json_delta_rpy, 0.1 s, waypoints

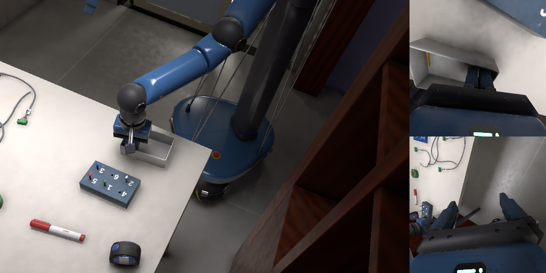R 612 -19 202, 41 28 -87, -10 -93 -35, 94. L 545 417 17, -3 -5 -100, 91 -41 0, 8. Camera 655 1027 884, -30 -55 -78, -95 28 17

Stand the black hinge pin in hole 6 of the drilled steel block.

{"right": {"position": {"x": -0.3, "y": 0.2, "z": -0.4}}, "left": {"position": {"x": -5.5, "y": 0.5, "z": 26.6}, "rotation": {"roll": 0.0, "pitch": 0.0, "yaw": 0.6}, "grip": 0.06}}
